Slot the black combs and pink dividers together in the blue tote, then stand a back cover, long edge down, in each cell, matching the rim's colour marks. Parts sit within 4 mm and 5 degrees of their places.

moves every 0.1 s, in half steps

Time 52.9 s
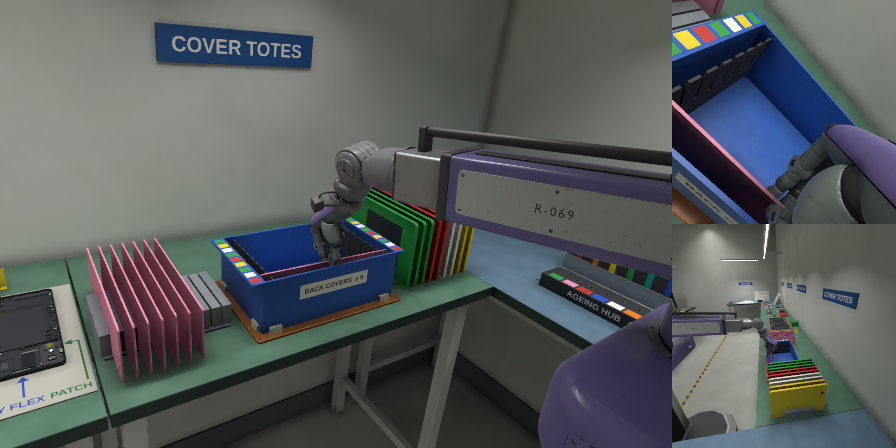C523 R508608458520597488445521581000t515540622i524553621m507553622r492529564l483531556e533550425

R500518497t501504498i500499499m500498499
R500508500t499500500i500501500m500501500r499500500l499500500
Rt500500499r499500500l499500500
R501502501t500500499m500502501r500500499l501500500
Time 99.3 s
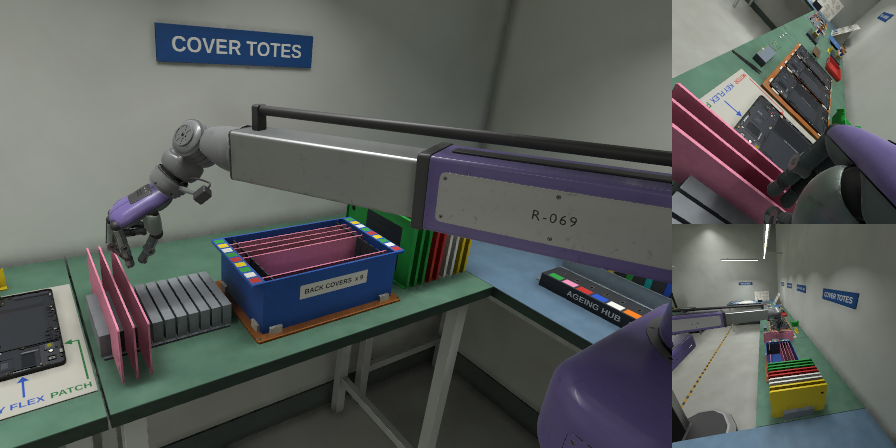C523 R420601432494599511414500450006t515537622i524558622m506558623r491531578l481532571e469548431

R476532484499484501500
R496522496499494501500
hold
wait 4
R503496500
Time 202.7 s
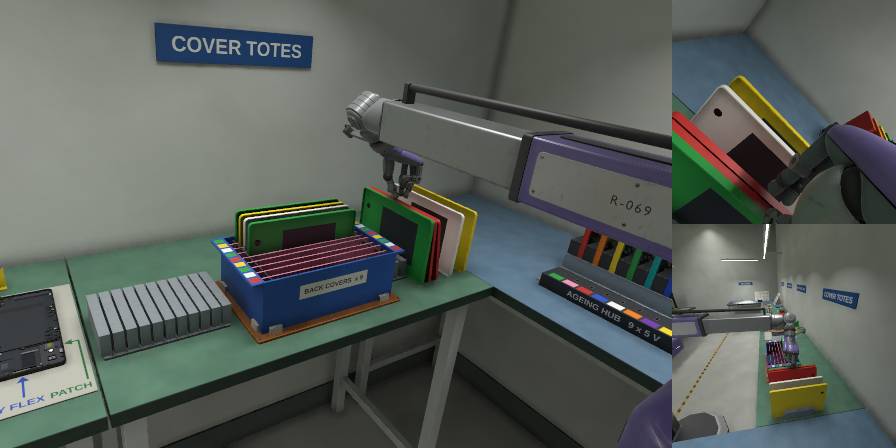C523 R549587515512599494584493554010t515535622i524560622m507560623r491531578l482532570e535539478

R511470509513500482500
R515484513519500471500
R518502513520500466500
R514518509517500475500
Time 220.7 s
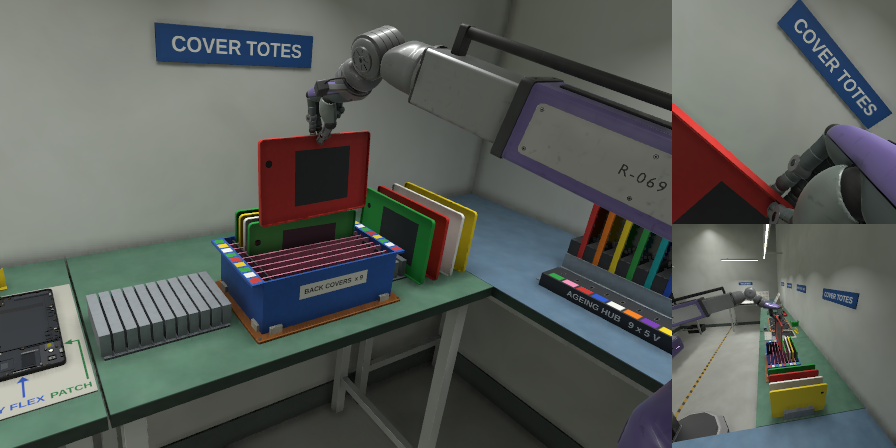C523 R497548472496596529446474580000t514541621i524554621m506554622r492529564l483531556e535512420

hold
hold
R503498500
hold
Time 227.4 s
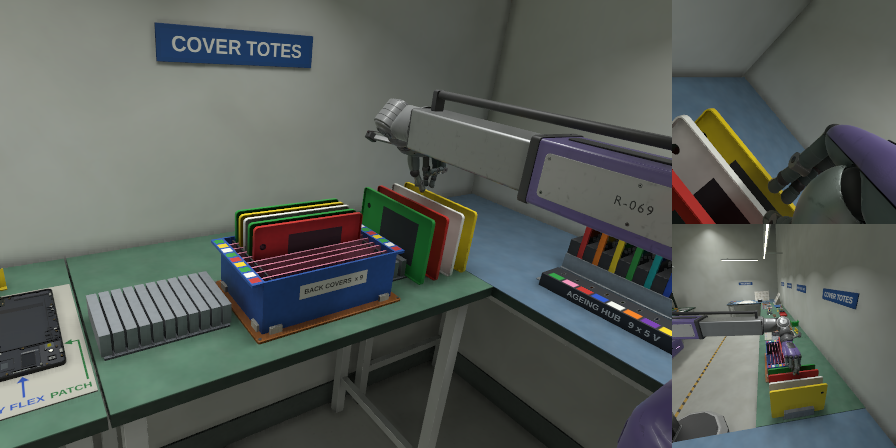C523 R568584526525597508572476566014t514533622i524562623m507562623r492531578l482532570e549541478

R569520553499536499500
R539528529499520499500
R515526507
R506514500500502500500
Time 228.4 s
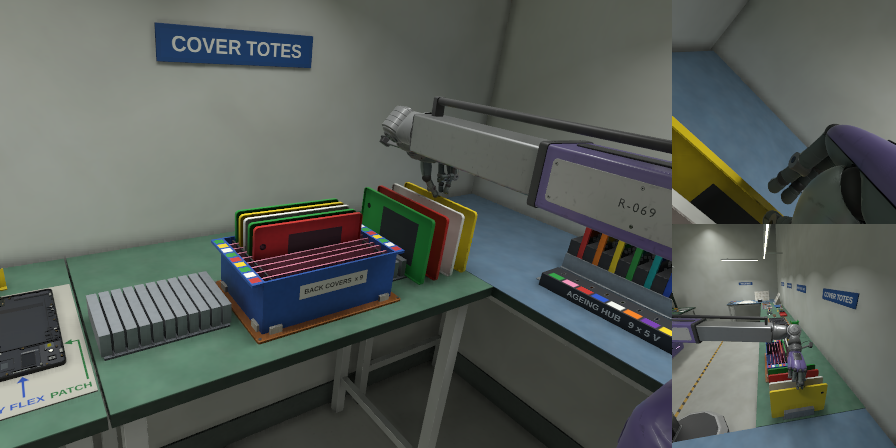C523 R577589533526597502582477552014t514533622i524562623m507562623r492531578l482532570e553545491

R499498499
hold
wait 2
R504502499
R507510499
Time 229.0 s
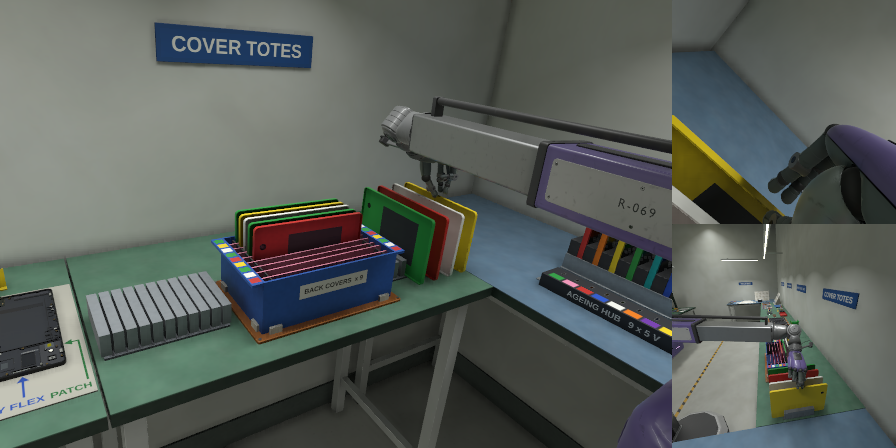C523 R577589533526596502582477552014t514533622i524562623m507562623r492531578l482532570e553546491

R506514497
R503516497t501502500i500497500m500497500
R501514499t501506500i500494499m500494500
R500514500m500494500
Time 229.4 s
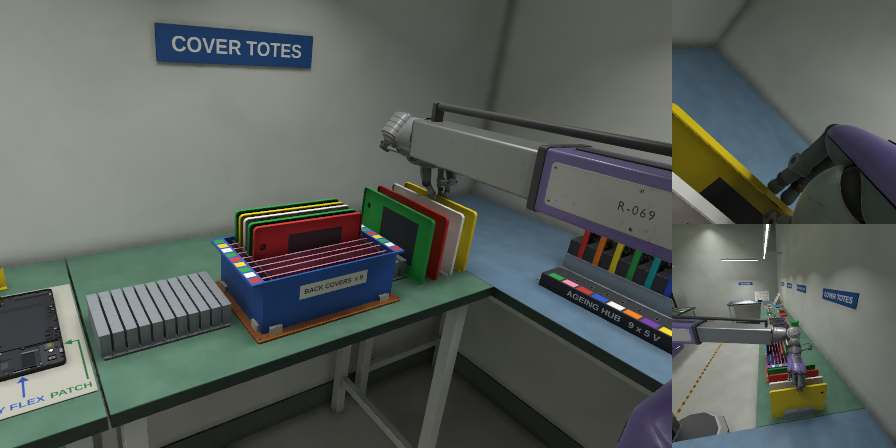C523 R577593533526596502582477552009t515535622i524560622m507560623r492531578l482532570e554549491

Rt500505500i500495499m500494500
R501502499t500505500i500495499m500494500
Rt500505500i500495499m500497500
Rt501506497i499498499m499497498
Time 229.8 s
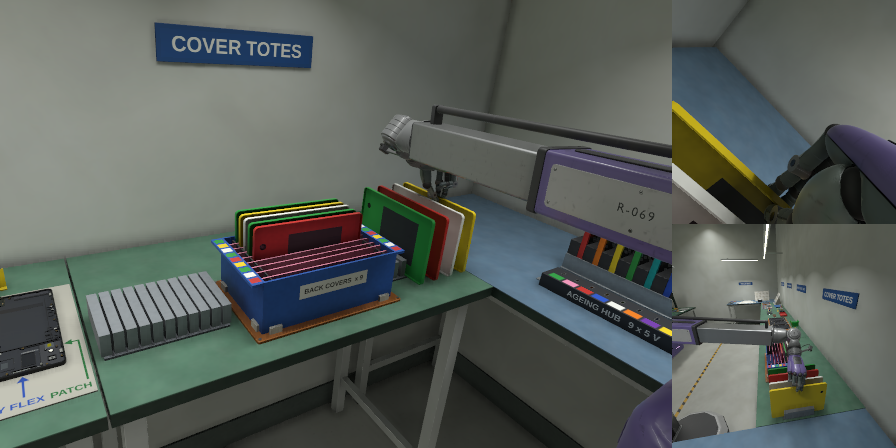C523 R577594533526596502582477552000t515539623i525554621m507554624r492531578l482532570e553550491

Rt501512494i498496499m499494496r500499496l501499497
Rt502517491i497493498m499491495l502499496
Rr500499496
R501488499501500499500t502516493i499493498r500499496l502500496
R501474499r500499496l501499496
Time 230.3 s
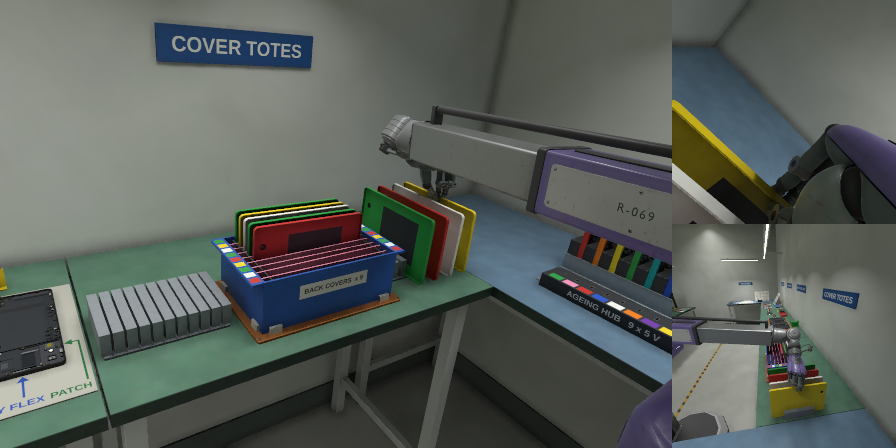C523 R577594533527596502582476552000t515541621i523553621m507553623r492530574l483531565e553549491

R501450499503500497500r500499496l501499496
R506422500501500496500r500499496l501499496
R508400500501500496500r500499496l501500497
R511386497r500499496l501500497
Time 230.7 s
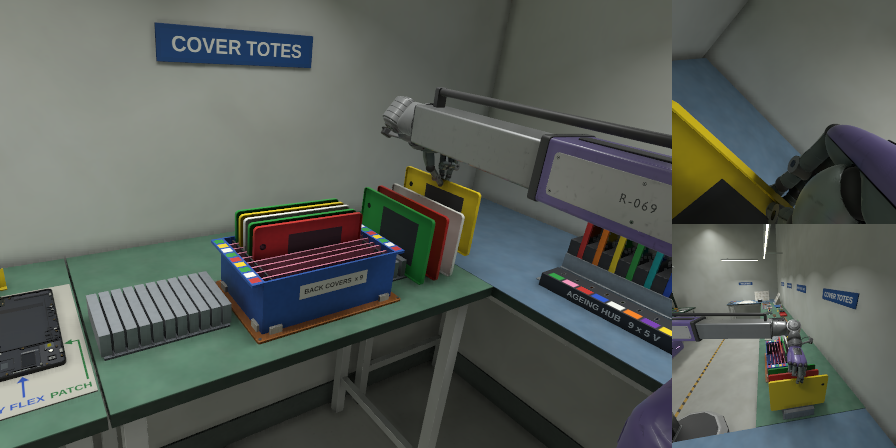C523 R578580533529596503581474552000t515541621i524553621m507553623r492529569l484530560e553538490

R510382496r500499496l500500498
R509380494
R502384490500498500500r500500497l500501499
R490390479500492500500
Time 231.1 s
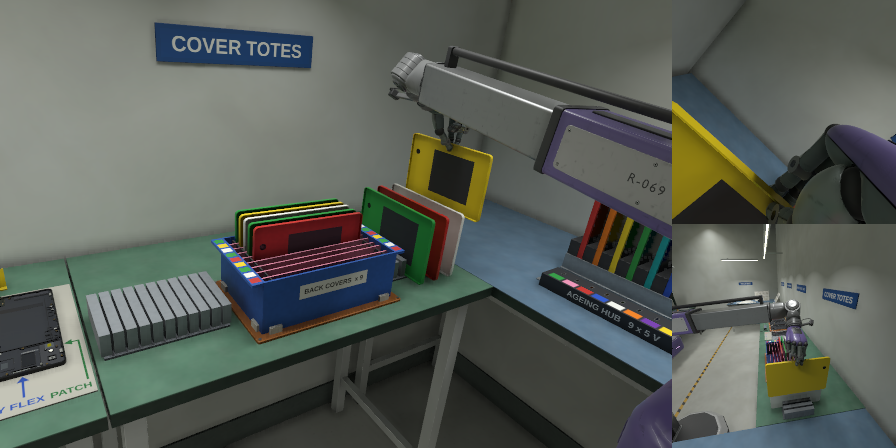C523 R579557532529596503581474552000t515541621i524553621m507553623r492528566l483530558e554518489

R462416458501476499500
R430460434501458499500r499501498
R404492415500444500500
R395502409501438501500
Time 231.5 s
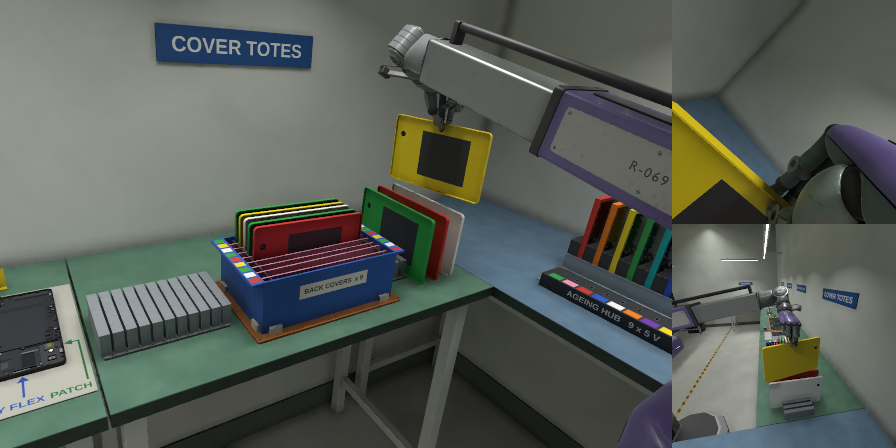C523 R567546521528595511565473571000t515541621i524553621m507553623r492529565l483531557e549510471

R395502409501438501500
R395502409499440501500
R397502408499438501500
R398502410500438503500
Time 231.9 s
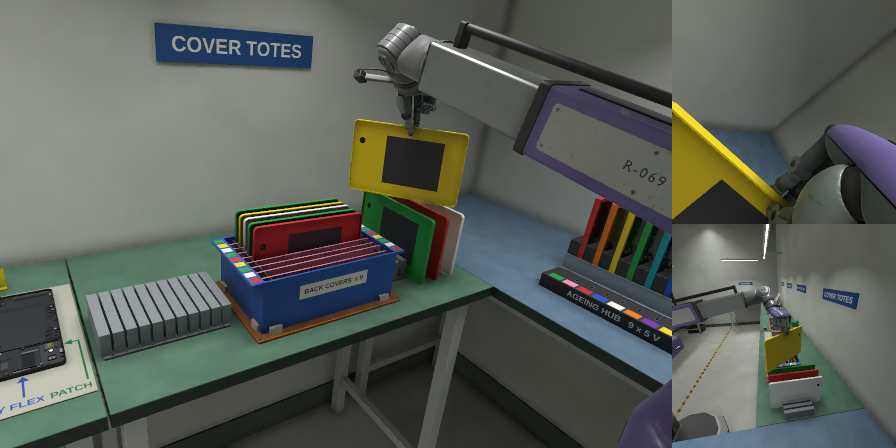C523 R545547504521595521530473591000t515541621i524553621m507553623r492529564l483531557e544511446

R397504408500438503500
R397502411499438501500
R395502412499438501500
R397502414500438503500
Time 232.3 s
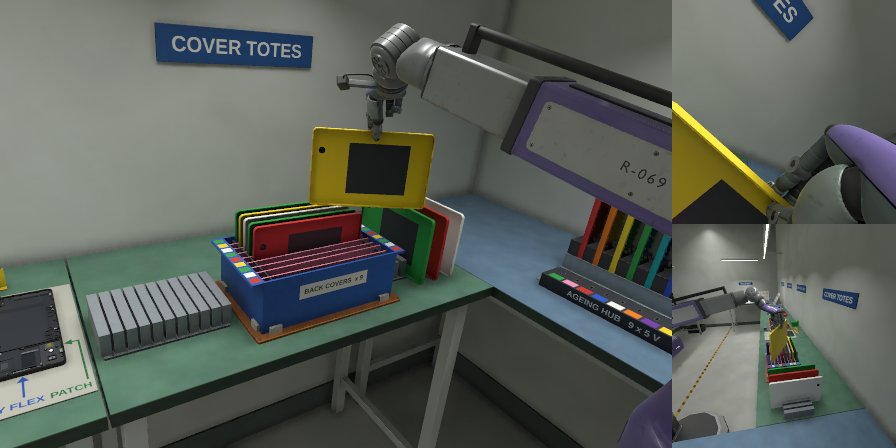C523 R524548486511595528489473596000t515541621i524553621m507553623r492529564l483531557e541512427

R401502415500440503500
R411502422499446501500
R424502437499454501500
R445500455499466501500
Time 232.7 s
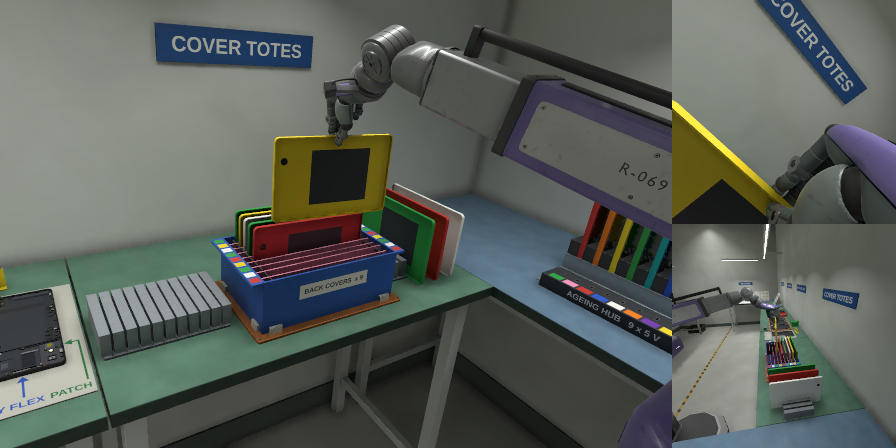C523 R505548470500595530455473585000t515541621i524553621m507553623r492529564l483531557e538513416

R469500474499480504500
hold
R500500497499498501500
R503498500
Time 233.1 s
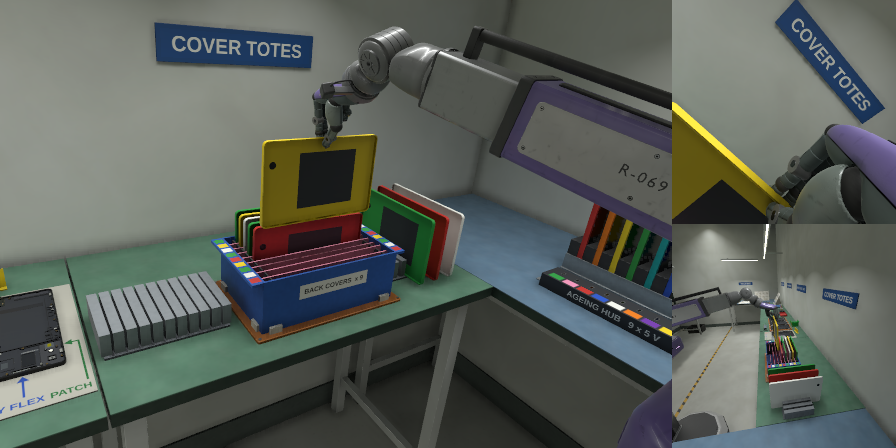C523 R500549467496596529448473581000t515541621i524553621m507553623r492529564l483531557e538513414

hold
hold
hold
R504498501
hold
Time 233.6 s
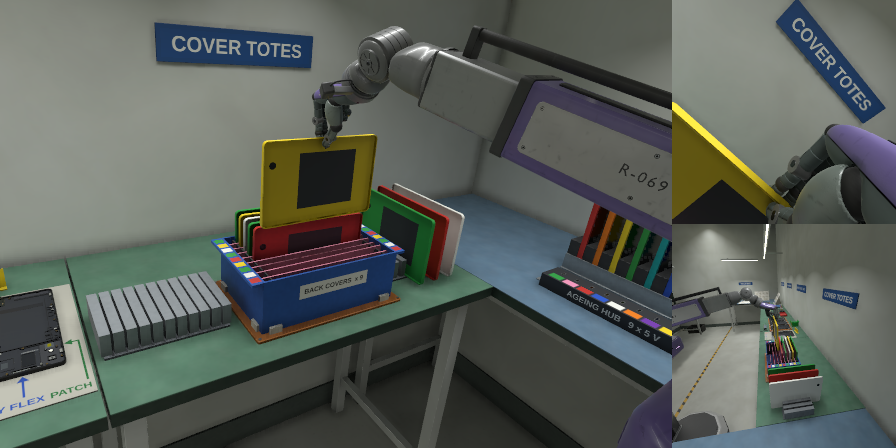C523 R500549467496596529448473581000t515541621i524553621m507553623r492529564l483531557e538513415

hold
hold
R506508503500502500500
R508522506499504501500
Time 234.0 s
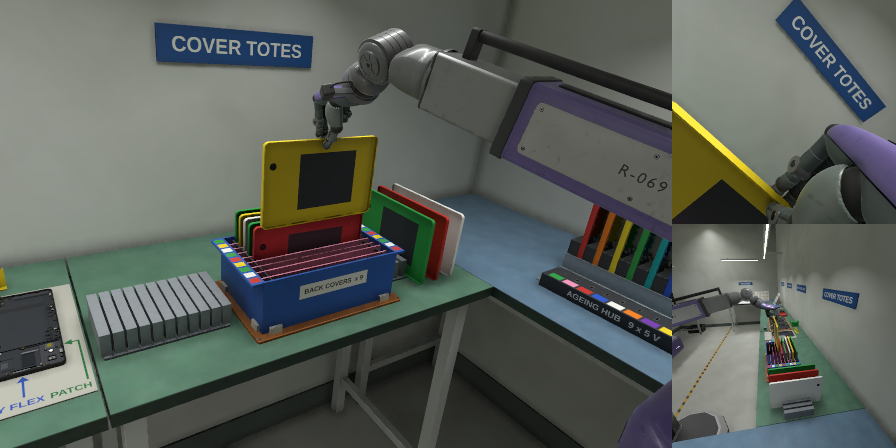C523 R501550468496596529449473582000t515541621i524553621m507553623r492529564l483531557e538513415

R507542507
R503554506
R499562504
R500558503
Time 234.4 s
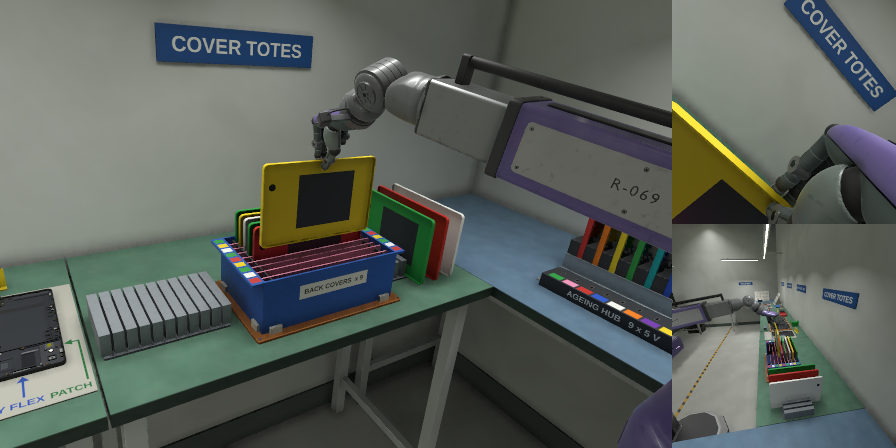C523 R501561469496596528449474582000t515541621i524553621m507553623r492529564l483531557e538522416

R501544501
R503532500
R503524500
R503520500
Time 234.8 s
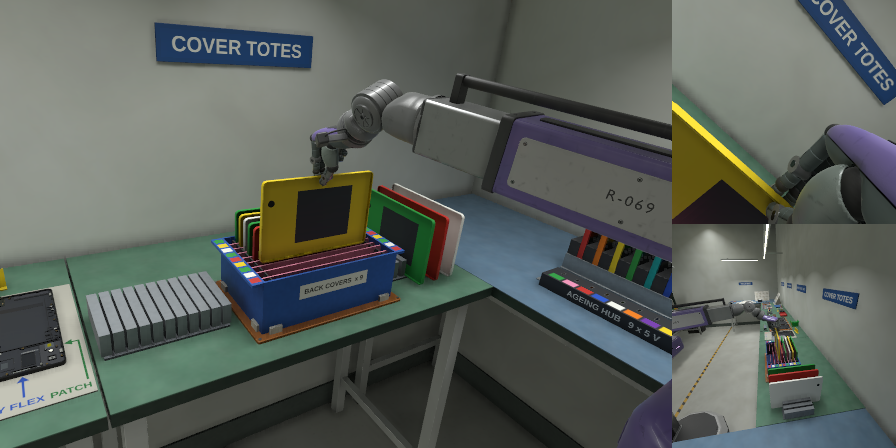C523 R501568469496596528449474582000t515541621i524553621m507553623r492529564l483531557e538529416

R503510500
R503502500
hold
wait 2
R500512500
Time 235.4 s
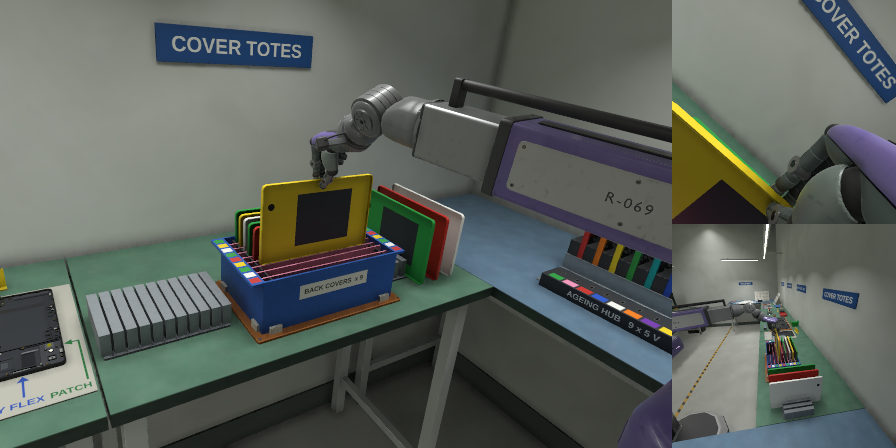C523 R501570469496596528449474582000t515541621i524553621m507553623r492529564l483531557e538530416

R500528500499502499500
R500550500499508499500
R503564500499510499500
R503568500500510500500
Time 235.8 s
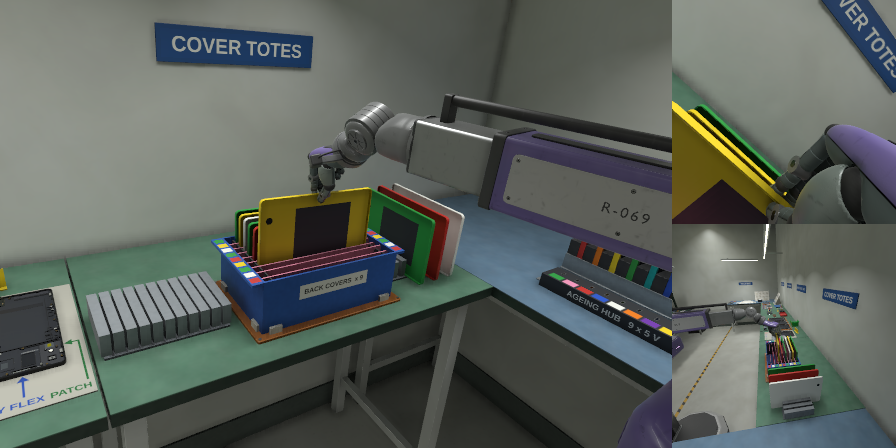C523 R500579469498596528453475584000t515541621i524553621m507553623r492529564l483531557e536537416

R501560499500508500500
R501550499
R501542499t502515494m498491496r500500498
R503530500
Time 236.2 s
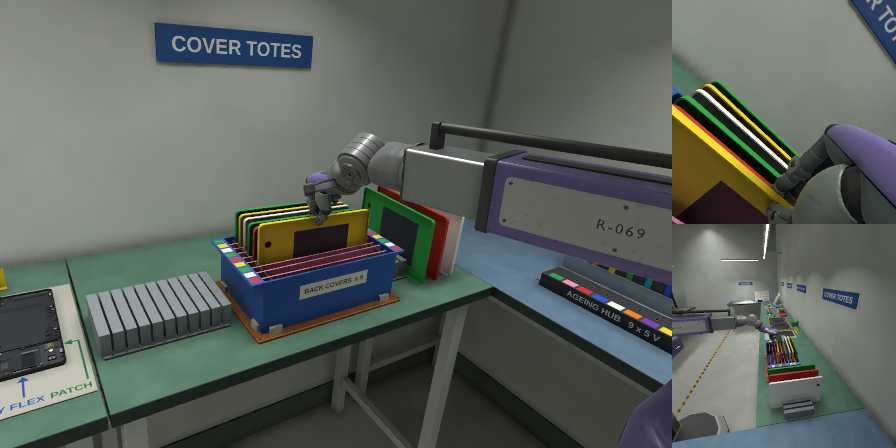C523 R500590469499596528456475586000t515541621i524553621m506554623r492529564l483531557e535547416

R504518499
R504508499
Rt502512495i499496499m501493497r500500499
R501500499t501504499i500499500m500498499
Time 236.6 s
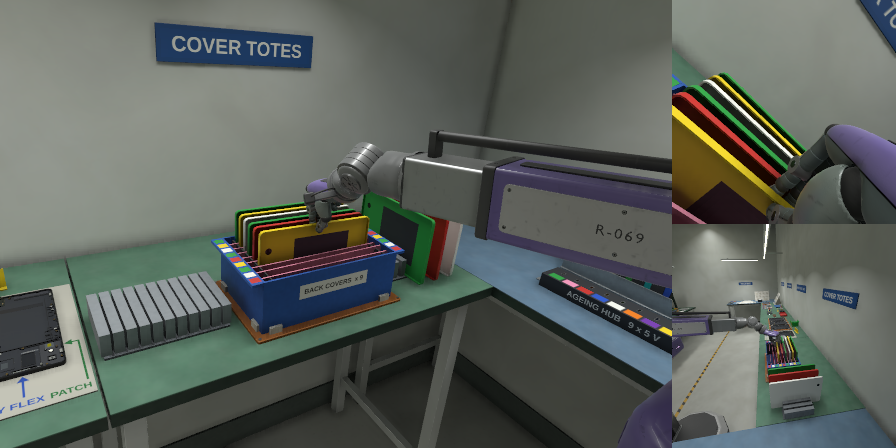C523 R500593469499596528456475586000t515540622i524553621m506554623r492529564l483531557e535549415

R503502500t500499500i500501500m499500500r499500500l500500501
Rm499501500r499500500l499500500
R503500500t500499500i500501500r500500499l501500500
Rt500499500m500501500r500500499l501500500
R503498497t500497500i500503501m500503500
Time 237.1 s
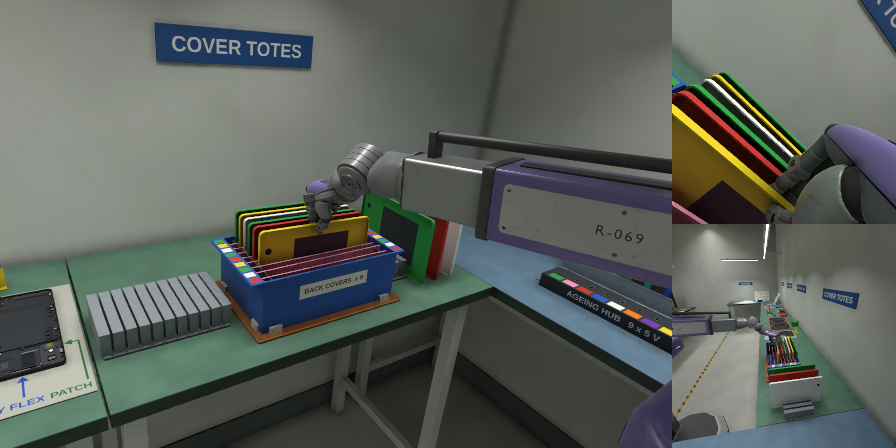C523 R500593469499596528456475586001t514539622i524554621m505555624r492529564l483531556e535549415

R504496496t501494500i500507502m500507500r500500503l500500502
R506496494m501505499r500499505l500500508
Rt500498500r500502509l500499508
Rl500501507
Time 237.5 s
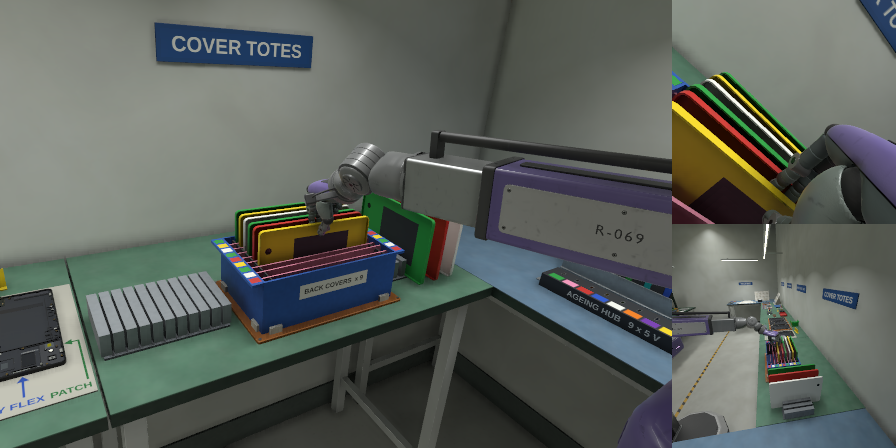C523 R501593468499596528456475586012t515533622i524561623m505561623r492528570l482531562e535549415

Rt500501500m501500500r500501504l500501503
Rr499501503l500501502
Rr499501503l500501502
R503490500r499501503l500501505
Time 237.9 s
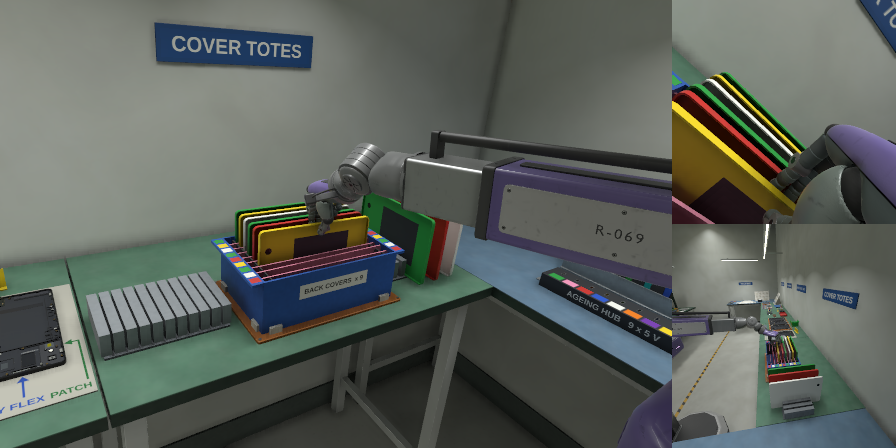C523 R501593468499596528456475586012t515534622i524561623m506561623r491531576l482532567e535549415

R503476497r500501502
R511460503500506500500t500496500i500503500m500504500l500501502
R521448516500518500500i500504500l500500502
R535456533500532500500
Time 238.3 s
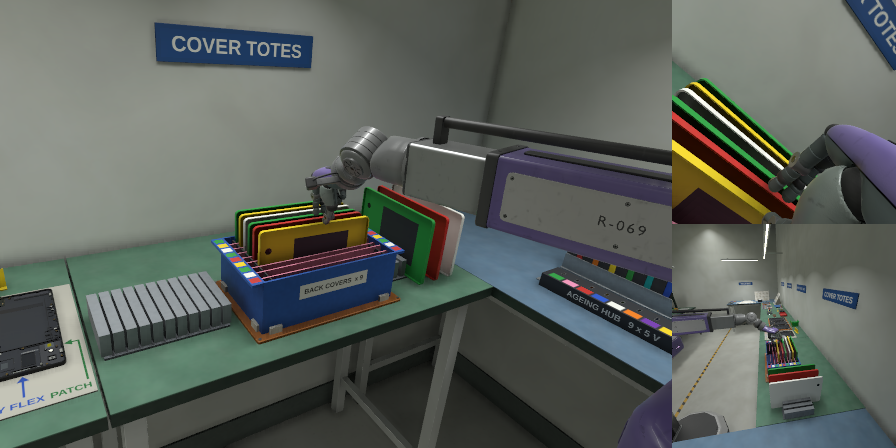C523 R503585470501596528462475589018t515531622i524564623m506564623r491532578l482532570e535544415

R547474549500544500500
R559492560500554500500
R563498565500558500500
R564498566500558500500
